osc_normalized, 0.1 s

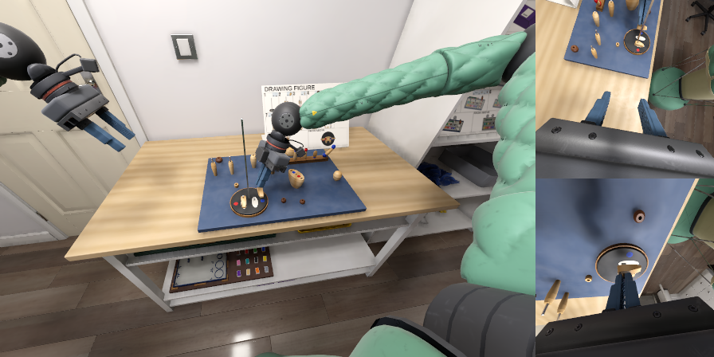R 568 -130 96, -10 42 -90, -98 -18 3, 4. L 635 196 263, -7 -50 -86, -99 14 0, 49. Camera 141 -25 485, 73 -22 -65, -29 -96 0

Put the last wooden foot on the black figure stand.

[-0.008, 0.037, -0.040, -0.001, 0.003, -0.009, 1.00, 0.003, -0.001, -0.002, 0.000, 0.000, 0.000, 0.11]
